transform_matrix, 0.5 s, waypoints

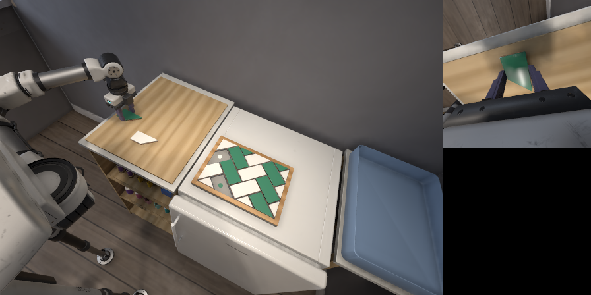R 577 271 877, 0 0 -100, 97 24 0, 48. Base. Camera 302 -382 1537, 52 31 -80, 65 -75 13
matrix: -0.236 0.972 0.002 0.577 0.972 0.236 0.000 0.271 -0.001 0.002 -1.000 0.877; gripper: 0.048
base: 0.000 0.000 0.000

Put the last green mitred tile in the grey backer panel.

matrix: -0.237 0.972 0.003 0.577 0.972 0.237 0.000 0.270 -0.001 0.003 -1.000 0.897; gripper: 0.037
